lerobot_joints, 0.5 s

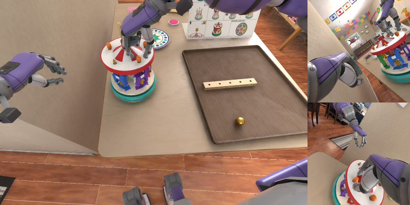R joints 124 49 -86 106 103 -59 -18, 505 -79 941, 0 1 -100, 30 95 1, 16, tips 15 25 124, 15 69 125, 6 44 70, -10 42 62. L joints 81 75 -61 129 31 -30 49, 526 175 908, 43 -24 -87, -76 42 -50, 10, tips 15 -34 125, 21 -60 126, 4 -59 125, -12 -60 122. Torso joints 339. Base. Head -18 59. Camera 175 -21 1203, 48 -16 -86, -31 -95 0
{"right_j1.pos": 123.7, "right_j2.pos": 49.2, "right_j3.pos": -85.6, "right_j4.pos": 106.4, "right_j5.pos": 102.7, "right_j6.pos": -58.8, "right_j7.pos": -17.5, "right_grip.pos": 17, "right_thumb_x.pos": 15.3, "right_thumb_y.pos": 25.2, "right_thumb_z.pos": 123.9, "right_index_x.pos": 15.3, "right_index_y.pos": 68.7, "right_index_z.pos": 125.2, "right_middle_x.pos": 6.4, "right_middle_y.pos": 43.8, "right_middle_z.pos": 69.6, "right_ring_x.pos": -10.3, "right_ring_y.pos": 41.7, "right_ring_z.pos": 62.2, "left_j1.pos": 80.9, "left_j2.pos": 75.1, "left_j3.pos": -60.6, "left_j4.pos": 129.0, "left_j5.pos": 31.2, "left_j6.pos": -29.9, "left_j7.pos": 49.2, "left_grip.pos": 11, "left_thumb_x.pos": 14.6, "left_thumb_y.pos": -34.2, "left_thumb_z.pos": 124.5, "left_index_x.pos": 21.0, "left_index_y.pos": -59.5, "left_index_z.pos": 125.7, "left_middle_x.pos": 4.1, "left_middle_y.pos": -59.2, "left_middle_z.pos": 125.0, "left_ring_x.pos": -12.4, "left_ring_y.pos": -60.2, "left_ring_z.pos": 121.7, "t1.pos": 339.4, "forward.pos": 0.0, "left.pos": 0.0, "turn_left.pos": 0.0, "pan.pos": -18.2, "tilt.pos": 59.3}

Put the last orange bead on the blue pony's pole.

{"right_j1.pos": 126.2, "right_j2.pos": 48.7, "right_j3.pos": -83.3, "right_j4.pos": 105.5, "right_j5.pos": 105.0, "right_j6.pos": -62.3, "right_j7.pos": -16.8, "right_grip.pos": 17, "right_thumb_x.pos": 15.0, "right_thumb_y.pos": 25.0, "right_thumb_z.pos": 123.8, "right_index_x.pos": 15.1, "right_index_y.pos": 68.6, "right_index_z.pos": 125.1, "right_middle_x.pos": 6.5, "right_middle_y.pos": 43.9, "right_middle_z.pos": 74.0, "right_ring_x.pos": -10.3, "right_ring_y.pos": 40.6, "right_ring_z.pos": 65.2, "left_j1.pos": 80.9, "left_j2.pos": 75.1, "left_j3.pos": -60.6, "left_j4.pos": 129.0, "left_j5.pos": 31.2, "left_j6.pos": -29.9, "left_j7.pos": 49.2, "left_grip.pos": 11, "left_thumb_x.pos": 14.6, "left_thumb_y.pos": -33.9, "left_thumb_z.pos": 124.3, "left_index_x.pos": 21.0, "left_index_y.pos": -59.7, "left_index_z.pos": 125.7, "left_middle_x.pos": 4.1, "left_middle_y.pos": -59.6, "left_middle_z.pos": 125.0, "left_ring_x.pos": -12.5, "left_ring_y.pos": -60.7, "left_ring_z.pos": 121.8, "t1.pos": 339.4, "forward.pos": 0.0, "left.pos": 0.0, "turn_left.pos": 0.0, "pan.pos": -18.2, "tilt.pos": 59.3}
